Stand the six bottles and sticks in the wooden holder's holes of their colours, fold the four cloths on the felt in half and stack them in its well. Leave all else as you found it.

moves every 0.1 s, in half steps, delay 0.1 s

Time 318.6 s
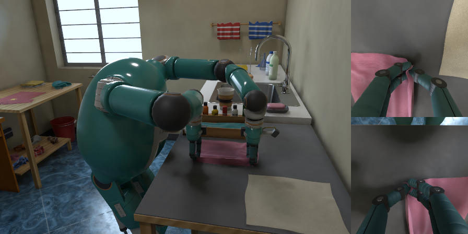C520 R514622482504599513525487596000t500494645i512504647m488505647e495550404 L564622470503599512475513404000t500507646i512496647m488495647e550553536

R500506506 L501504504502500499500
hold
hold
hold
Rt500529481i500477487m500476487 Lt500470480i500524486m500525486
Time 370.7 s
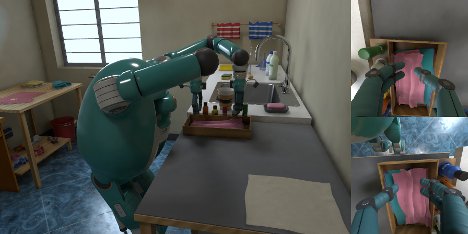C520 R522601559500600501525499597043t500469645i512530646m488530647e523534484 L569601551500600500475500403019t500519646i512482647m488483646e548534622

R502510499 L497510499
R501510497 L497510499
R499512498 L500512500502500499500
R499514498e499498498 L499514498
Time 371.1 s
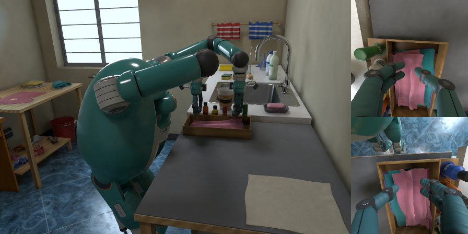C520 R522604558500600501525499597043t500469645i512530646m488530647e523535484 L569603551500600500475500403019t500519646i512482647m488483646e549535622

R501514496e499500498 L497516499
R501514496 L498516501
R501518497502500499500 L498518501
R501518497 L497520499
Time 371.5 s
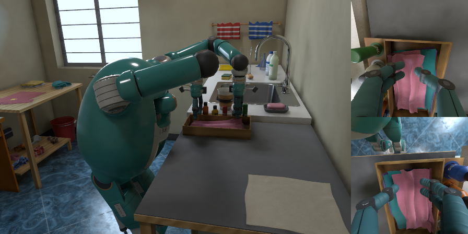C520 R522607558500600501525499597043t500469645i512530646m488530647e524536484 L569607551500600501475501403019t500519646i512482647m488483646e549536621

R501516497 L499518498
R499518498 L500518500
R499520498 L500520500
R499518498 L498520501502500499500
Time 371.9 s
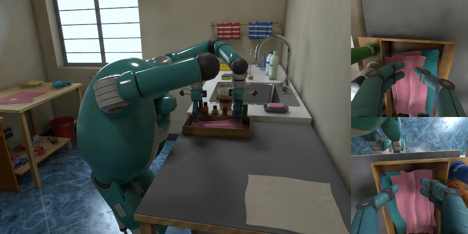C520 R523611557501600502525498597043t500469645i512530646m488530647e524539483 L569611550500600501475501403019t500519646i512482647m488483646e550538621

R501518497 L500518500
R501518497 L500516500
R499518498 L500516500
R500516500 L500516500
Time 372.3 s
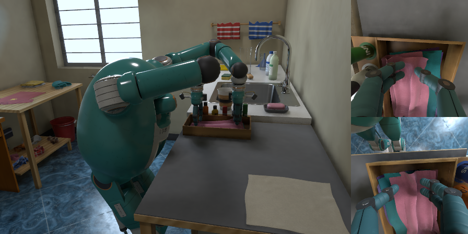C520 R523615557501600501525498597043t500469645i512530646m488530647e525541483 L568615550501600502475502403019t500519646i512482647m488483646e551539620

R500514500 L500516500
R502514499 L500516500
R500512500 L500514500
R500510500 L500512500
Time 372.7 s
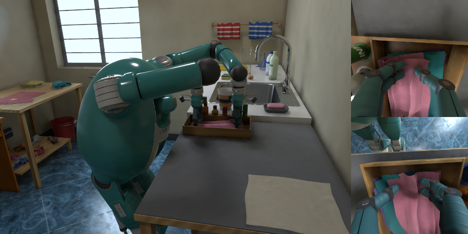C520 R523618557501600501525498597043t500469645i512530646m488530647e525543484 L568618550501600502475502403019t500519646i512482647m488483646e551541620

R500508500 L500510500
R500508500 L500508500
hold
hold
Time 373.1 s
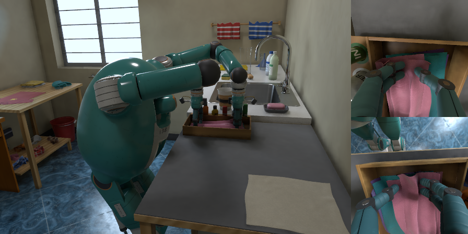C520 R523619557501600502525498597043t500469645i512529646m488530647e525543484 L568620550501600502475502403019t500519646i512482647m488483646e552541620

R500504500 L500504500
R500506500i500501501
L500504500
R501506502i500502501 Li500501500
R501506504 L499504498
R501506504 L499504496
R502506506
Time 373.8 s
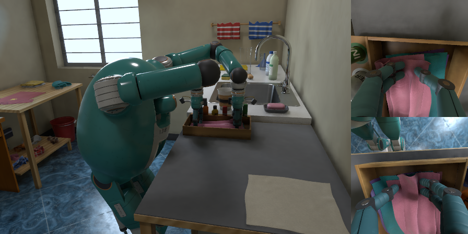C520 R523619557501600502526498597043t500468645i512528646m488530647e525544484 L568620550501600502475502403018t500518646i512482646m488483646e552542619

R503506508i500504501 L499504496
R503506508m500501500 Lt500501500
R502506506 L499504496
R502506506i500505501 L499504496
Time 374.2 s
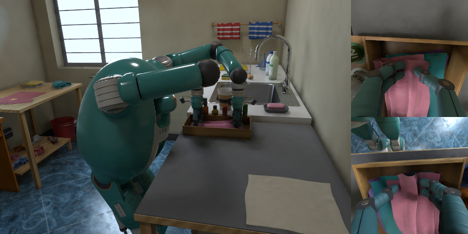C520 R523619558501600502526498597044t500468645i512528646m488529646e525544485 L568620549501600502475502403018t500518645i512482646m488483646e552542619

R503506508 L499504496
R503506508i500506501 L499504496
R500506506m500502500
R499506504 L499504498
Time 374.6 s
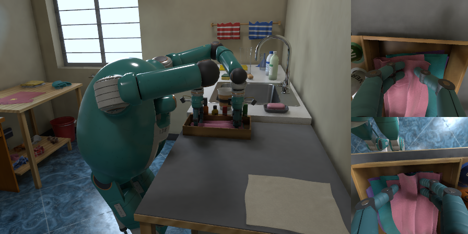C520 R524619559501600502526498597044t500468645i512529646m488530646e524544486 L568620549501600502475502403018t500518645i512483646m488483646e552542618

R501504504 L499502498t500502500
R501498504i500505501 L499498498
R501492502t500501500 L499490498t500502501
R500484500m500500501 L499482498
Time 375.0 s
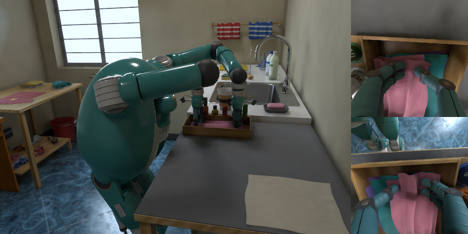C520 R524619560500600502526498597046t500468645i512533647m488531646e524544487 L568619548501600502475502403019t500519645i512483647m488483646e552542618

R500476500i500499500m500499500e497480499 L500476500t500499500
R500472500i500496499e497476499 L502472499
R500472500 L500470500
R499470498 L499470498
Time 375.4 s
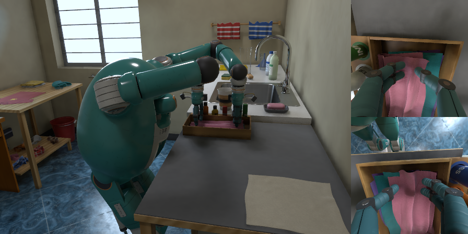C520 R524614560501600501525498597045t500469645i512532647m488530646e524540486 L568614548501600502475502403019t500519645i512483647m488483646e552539619

R499468498i500499500 L501468497
R499470496 L499470496
R499470496 L499470496
R499472496 L499474496e497482497
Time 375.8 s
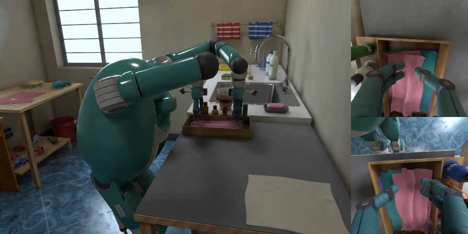C520 R523607559501600502525498597044t500469645i512530646m488530646e523536485 L568607548501600501475502403019t500519645i512483647m488483646e551537619

R499476496 L499476496
R499480496 L499480498
R499486498 L501486497
R500492500 L499492498
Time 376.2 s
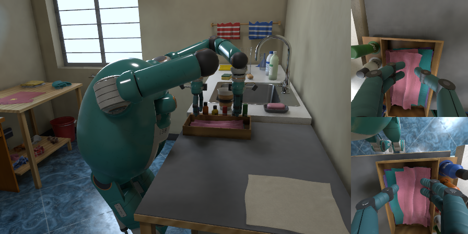C520 R523602559501600502525498597044t500469645i512530646m488530646e523534484 L567602547501600501475502403019t500519645i512483647m488483646e550534618

hold
hold
hold
B500498500
B501494499
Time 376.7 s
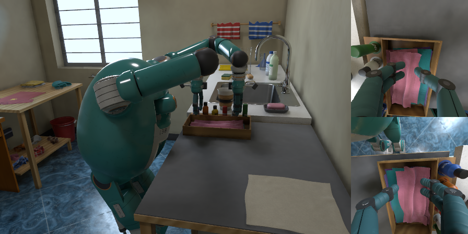C520 R523601559501600501525498597044t500469645i512530646m488530646e523534484 L567601547501600501475502403019t500519645i512483647m488483646e550534618

B502488497
R501500496 B502481495
B503475494
B503471493
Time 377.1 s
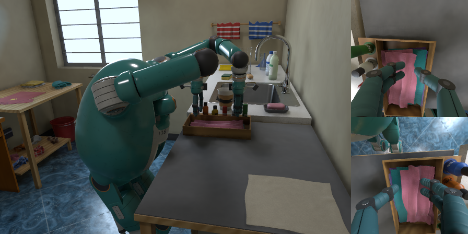C520 R522601552501600501526499596044t500469645i512530646m488530646e521534475 L566601540500600501474501404018t500518645i512483647m488483646e550534609

B504468492
B504467492
B504466492
B503467492
